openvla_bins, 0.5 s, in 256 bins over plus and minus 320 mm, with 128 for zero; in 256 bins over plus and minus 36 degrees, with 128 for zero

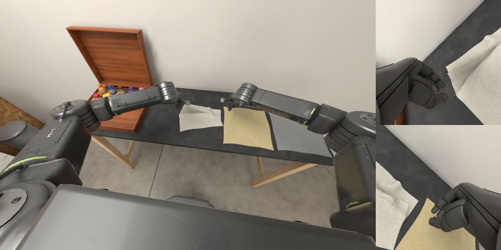R 222 -92 670, 0 57 82, 16 -81 56, 7, tips 12 29 105, 18 49 106, 3 49 105, -11 50 102, -23 51 91. L -49 -97 672, 0 57 82, -16 81 -56, 10, tips 13 -28 104, 18 -51 105, 3 -51 105, -11 -51 102, -23 -52 92. Base. Head 8 55. Camera 1428, 0 -57 -82

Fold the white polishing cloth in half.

117 127 140 103 124 131 111 128 125 128 128 132 128 128 132 128 128 132 128 128 132 128 135 145 128 152 133 127 111 128 131 128 128 125 128 128 125 128 128 125 128 128 124 128 128 128 128 128 128
